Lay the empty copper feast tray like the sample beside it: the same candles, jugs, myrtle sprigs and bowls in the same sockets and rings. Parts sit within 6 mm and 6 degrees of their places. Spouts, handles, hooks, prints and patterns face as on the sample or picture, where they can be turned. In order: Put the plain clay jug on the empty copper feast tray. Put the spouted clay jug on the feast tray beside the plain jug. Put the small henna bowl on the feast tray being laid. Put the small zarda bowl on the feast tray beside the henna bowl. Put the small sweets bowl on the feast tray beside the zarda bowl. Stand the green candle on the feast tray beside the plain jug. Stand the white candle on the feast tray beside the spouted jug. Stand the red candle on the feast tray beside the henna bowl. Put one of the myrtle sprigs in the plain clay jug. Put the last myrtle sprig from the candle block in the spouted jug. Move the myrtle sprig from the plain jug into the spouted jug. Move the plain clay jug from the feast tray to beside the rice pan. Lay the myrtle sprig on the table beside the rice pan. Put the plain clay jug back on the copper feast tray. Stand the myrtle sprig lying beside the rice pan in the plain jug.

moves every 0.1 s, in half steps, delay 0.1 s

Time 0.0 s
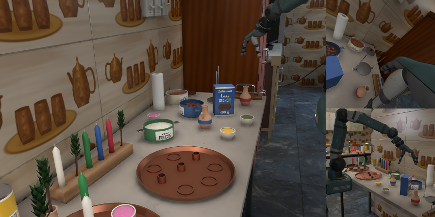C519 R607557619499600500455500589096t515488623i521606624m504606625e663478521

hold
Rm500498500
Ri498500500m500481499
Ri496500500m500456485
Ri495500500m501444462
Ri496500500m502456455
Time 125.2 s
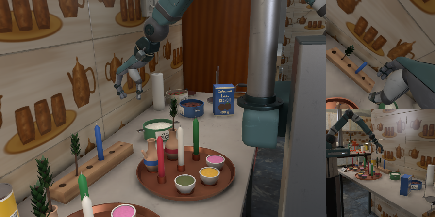C519 R464564473503600501412502547047t515516625i524577626m507578625e550453428

R396516444498486502500
R397518446499486504500
R399522446499488504500
R399526446499488504500
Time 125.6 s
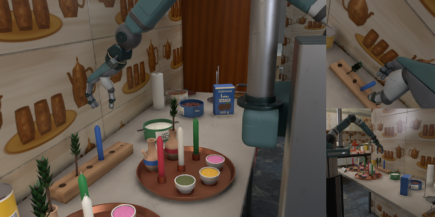C519 R443568462502600501407502538047t515516625i524577626m507578625e538463426

R406534450499490504500
R417540456498492502500
R445542471498494502500
R472538485
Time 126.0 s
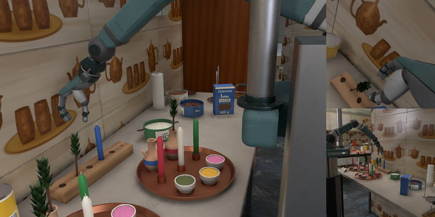C519 R423576452501600500405501531047t515516625i524577626m507578625e524479423

R493522495
R500506498500500502500
hold
hold
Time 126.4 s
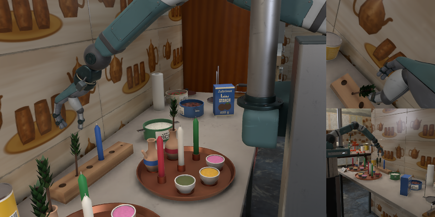C519 R422579452500600500405500531047t515516625i524577626m507578625e523481423

R501512504
R503526505
R503540504
R500544502
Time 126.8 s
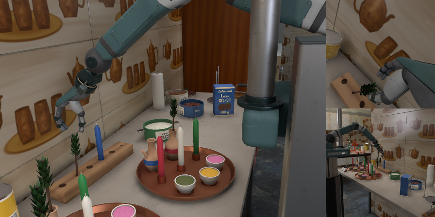C519 R422584452500600500405500531047t515516625i524577626m507578625e522484424

R500548500
R500548500t500507500i500494500m500495500
R502542500
R502532500t500507500i500494500m500495500
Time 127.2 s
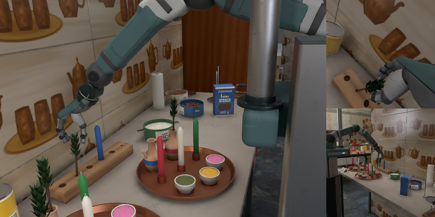C519 R422593452500600500405500531039t515520625i524573626m507574625e519490425

R500518500t500506500i500494500m500495500
Rt500505500i500494500m500495500
Rt500505500i500494500m500495500
R502500500t500503500m500495500
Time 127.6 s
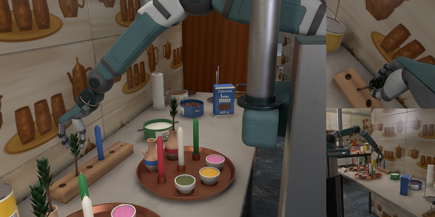C519 R422596452500600500405500531028t515525625i524568626m507569625e519491425

Rt500500499i500499500m500495500
Rt500502499i500497499m500499500
Rt500504499
hold
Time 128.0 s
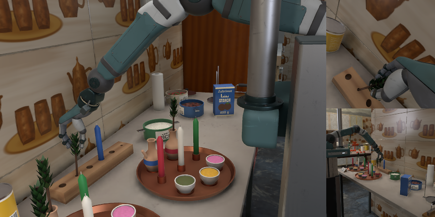C519 R422596452500600500405500531027t515525625i524566626m507566626e519491425

R502496500
R502484500
R500468500
R502444502
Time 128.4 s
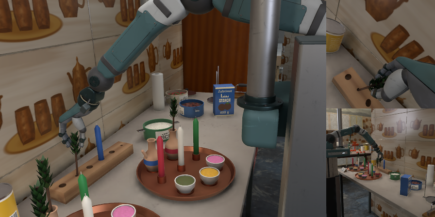C519 R423594452500600500405500531026t514526625i525566626m507567626e519490425

R509426502
R533420509502500500500
R561424518504502497500
R583432525504502497500
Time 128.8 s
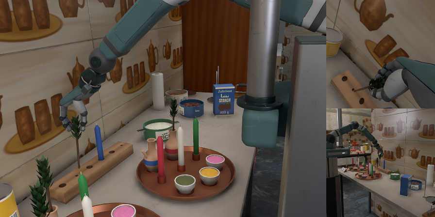C519 R427579454500600501405500531026t514526625i525566626m507567626e524480424

R594440529504502497500
R601448532505504495500
R603452532505504495500
R603456534505504495500
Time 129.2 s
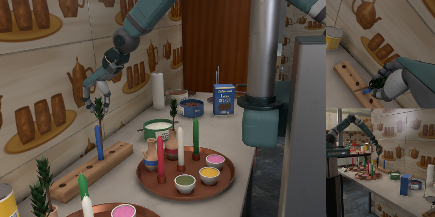C519 R446567459502600504406501533026t514526625i525566626m507567626e537463424

R605460533505506495500
R607464535505506495500
R607470535505506495500
R601484534505508495500
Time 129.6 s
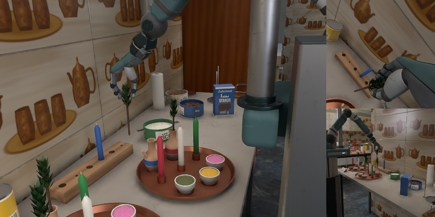C519 R468559466504600508407501537026t514526625i525566626m507567626e551451423

R588500529503508495500
R557516521
R527526513502502498500
R510522508
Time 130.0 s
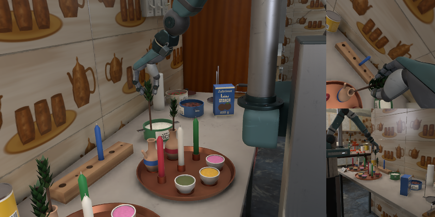C519 R483560470507599510409502541026t514526625i525566626m507567626e560445422

hold
hold
hold
R498512498498502502500
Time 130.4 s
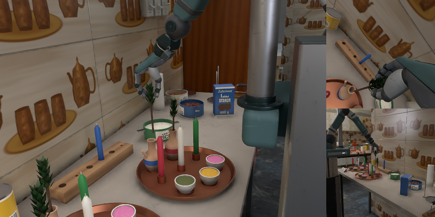C519 R483562471507599510409502541026t514526625i525566626m507567626e560446423

R496526499499504504500
R498536498499506504500
R500536500499506504500
R500536500499504504500
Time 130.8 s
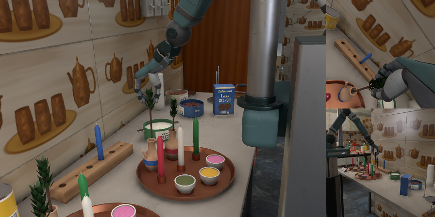C519 R483568471504600508410500544026t514526625i525566626m507567626e556449426

R500536498
R502538498
R502536500
R503534504
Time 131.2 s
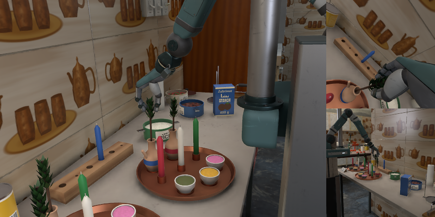C519 R483576471504600508411500545026t514526625i525566626m507567626e552452428

R503528504500502500500
R502522502
R502514500
R502508500
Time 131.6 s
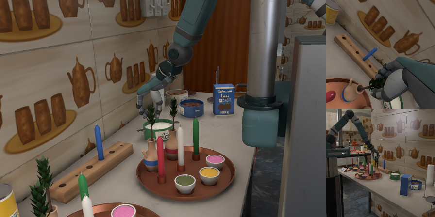C519 R483581471504600508411500545026t514526625i525566626m507567626e549455430

hold
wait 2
Rt501502500i499499500
Rt500501500i500499500
Rt500498500i500502500m500502500
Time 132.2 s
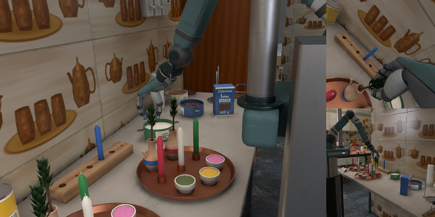C519 R483581471504600508411500545026t514526625i525566626m507567626e549455430

Rt500496500i500504500m500505500
Rt500489500i500512500m500511500
Rt501492500i500510500m500509500
hold
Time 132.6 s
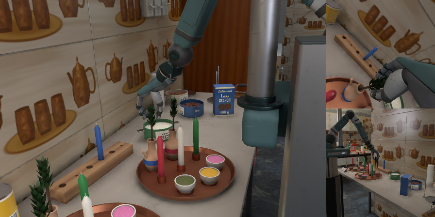C519 R483581471504600508411500545035t514521625i524571626m507572626e549455430

Ri499501500
hold
Rm499500500
hold
hold
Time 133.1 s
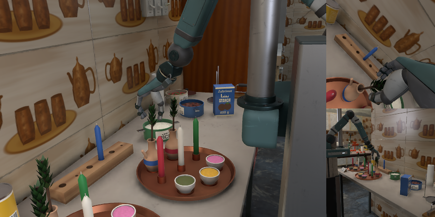C519 R483581471504600508411500545047t515516625i524577626m506578626e549455430

R500500502498504500500t500501500
R499500506496508501500
R500500510493514504500
R501500514491518506500
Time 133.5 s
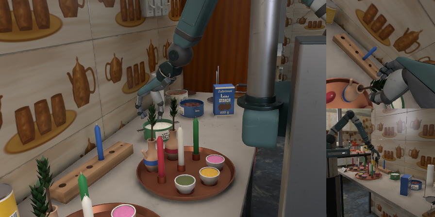C519 R483581472503600506413500548046t515516625i524577626m506578626e549455431

R501500512491516506500
R502500510495512503500
hold
R502502502498502500500
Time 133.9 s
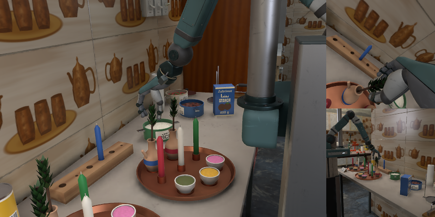C519 R483581474500600500418500557046t515517625i524577626m506578626e549456432

hold
R500500500t500505500i500493500m500494500
hold
Rt500506500i500493500m500494500
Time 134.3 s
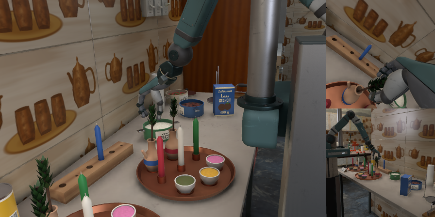C519 R483582474500600500418500558039t515520625i524572626m506574626e549456432

Rt500505499i500493499m500494499
Rt500505500i500493500m500494500
Rt500505500i500493500m500494500
Rt500499500i500499500m500495500
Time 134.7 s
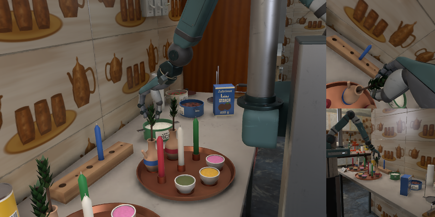C519 R483582474500600500418500558028t515524625i524566626m506567626e549456432

Rm500494500
Ri500501499m500494500
Rt500503499i500497499m500500499
hold
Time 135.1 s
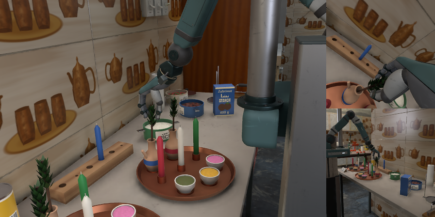C519 R483582474500600500418500558028t515522625i524566625m506562626e549456432

hold
Rt500503500
hold
hold
R501486496504496499500
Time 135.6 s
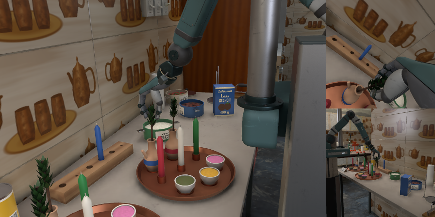C519 R483582474500600500418500558027t515523624i524565625m506565625e549456432

R500470490506490499500
R499454484510484498500
R498444482512482498500
R499442486512482498500
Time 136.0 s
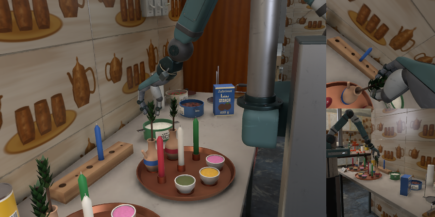C519 R483575472501600505414498551027t515523625i524565625m506565625e554451428

R500444490510484498500
R501452496510488498500
R504462501508492498500
R503478504504496499500
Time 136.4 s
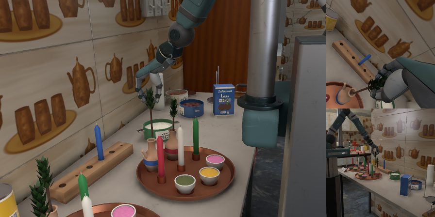C519 R483565470501599512409496542027t515523625i524565625m506565625e559447424

hold
R500498500
hold
R500502498
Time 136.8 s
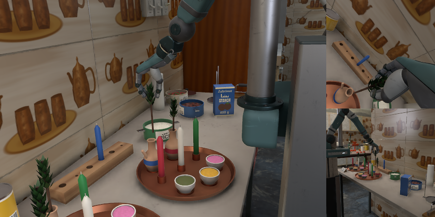C519 R483562471502599514409496540027t515523625i524565625m506565625e560446423

R500514500498504502500
R498526500495508505500
R498534500495510507500
R500536500495510505500
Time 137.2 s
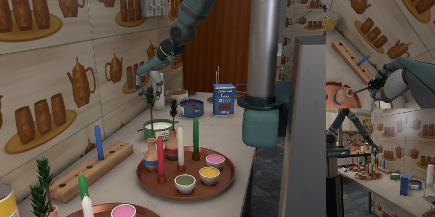C519 R483566471500599512410495544027t515523625i524565625m506565625e558448425

R502536500497506505500
R500536500
R500538500
R500536500
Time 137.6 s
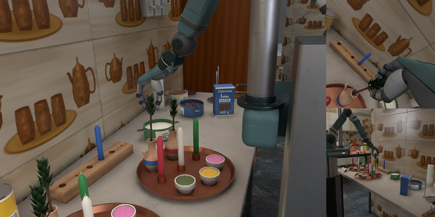C519 R483572471498599510412493547027t515523625i524565625m506565625e554450427

R502532502
R503528504500502500500
R503522504
R500514502
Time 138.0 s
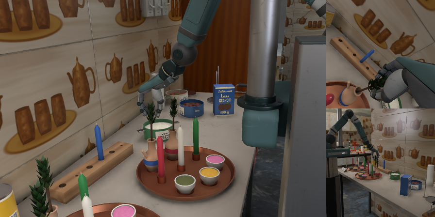C519 R483579471498599510412493547027t515523625i524565625m506565625e550454430

R500508500
hold
hold
R502500500
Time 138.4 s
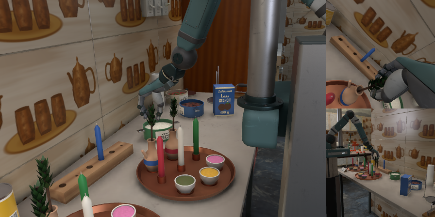C519 R483581471498599510412493548027t515523625i524565625m506565625e549455431

R502500502
Rt500501500i500499500
Rt500499500i500501500m500501500
Rt500497500i500503500m500504500
Rt500494500i500506500m500506500
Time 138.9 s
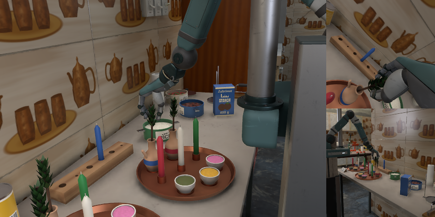C519 R483581472498599510412493548029t515522625i524566625m506566625e549455431

Rt500491500i500512500m500511501
Rt500495500i500510500
Rt500498500
Rt500501500m500503500
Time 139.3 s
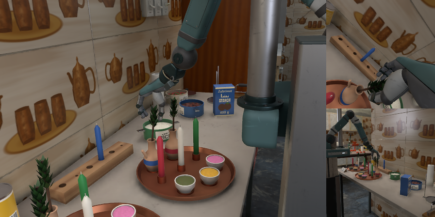C519 R483581472498599510412493548046t515515625i524577625m506576626e549455431

hold
hold
hold
R502500500498502498500
R504500499494506499500
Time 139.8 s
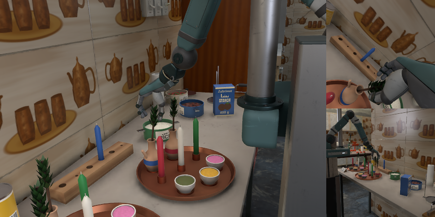C519 R483581471498600510412493548047t515516625i524578625m506577625e549455431

R508500500489510498500
R511500502487514499500
R509500502489512498500
R507500503492508500500
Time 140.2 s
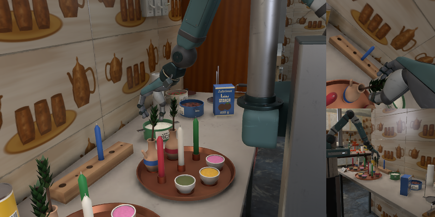C519 R485581471499600504416498554047t515516625i524578625m506577625e550455431

R504500501496504499500
hold
R502500500500500500500
R500500500t500506500i500495500m500495500
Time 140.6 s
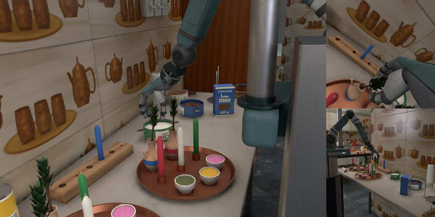C519 R486582471500600500418500557047t515516625i524578625m506577625e550455431

hold
Rt500506500i500495500m500495500
Rt500505500i500495500m500495500
Rt500505500i500495500m500495500
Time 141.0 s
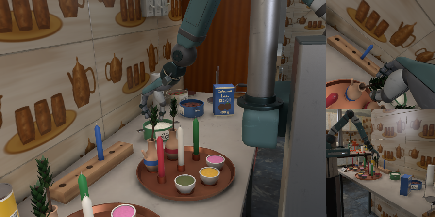C519 R486582471500600500418500557036t515522625i524573625m506572625e550455431

Rt500505500i500495500m500495500
Rt500505500i500495500m500495500
Rt500501500i500499500m500495500
Rt500502499m500499499
hold
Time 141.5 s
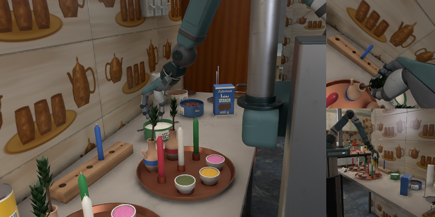C519 R486582471500600500418500557027t515525625i524568626m506566626e550455431

Ri499499500
hold
hold
hold
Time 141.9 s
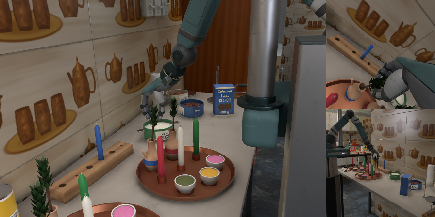C519 R486582471500600500418500557027t515525624i524568626m506567625e550455431

R498486498502496498500
R493470497503492493500
R489452494504486491500
R486442493504482489500
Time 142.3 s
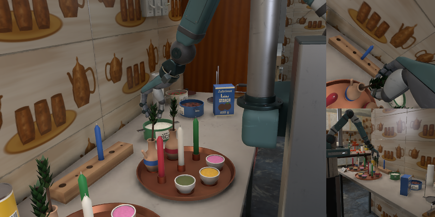C519 R485579471502600501416501555027t515525624i524568626m506567625e551453430

R489442494504482489500
R491446498504484489500
R496452501504486491500
R501460504505488493500
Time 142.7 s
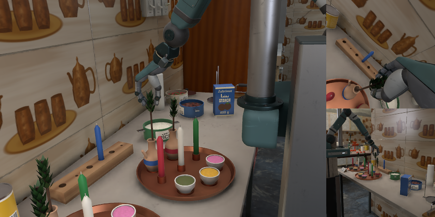C519 R483567470509599505411506544027t515525624i524568626m506567625e556449426

R503478504
hold
hold
hold
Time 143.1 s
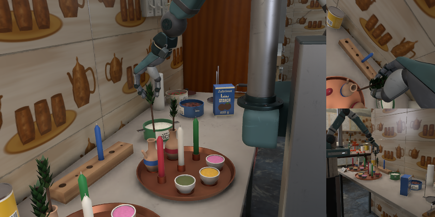C519 R483562471512599507409508540027t515525624i524568626m506567625e559447424

R499512496492510502500
R498524492486522503500
R499534494482528504500
R499538496485528505500
